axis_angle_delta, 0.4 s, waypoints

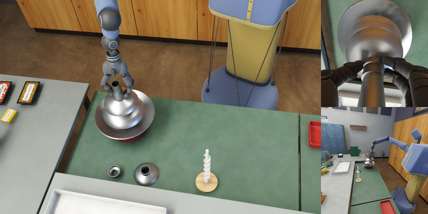R 869 -291 268, 25 12 -96, -44 90 0, 40, tips 0 -35 175, 15 26 176, -15 31 179. Base. Camera 1595 496 1560, -46 -36 -81, -50 86 -10

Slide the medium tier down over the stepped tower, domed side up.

position: 0.0 0.0 -1.0; gripper: 2.5; thumb: 0.0 2.5 -0.9; index: 0.0 0.1 0.0; middle: 0.0 -3.7 -1.6
base: 0.0 0.0 0.0
